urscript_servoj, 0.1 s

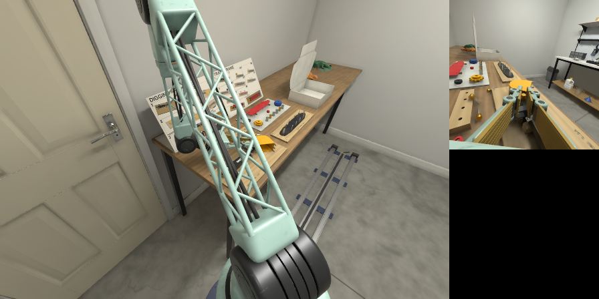R joints 20 48 133 -81 73 1, 385 -473 79, -48 -83 -29, -87 50 1, 12. Torso joints 72. Base. Head -49 42. Camera 35 147 659, 49 -56 -67, -75 -66 0
servoj([0.3570, 0.8451, 2.3143, -1.4062, 1.2735, 0.0106])
rq_move(237)
set_torso([0.072])
set_base([0.000, 0.000, 0.0000])
set_head([-0.8555, 0.7329])

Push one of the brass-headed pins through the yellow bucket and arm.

servoj([0.3588, 0.8426, 2.3158, -1.4078, 1.2670, 0.0091])
rq_move(255)
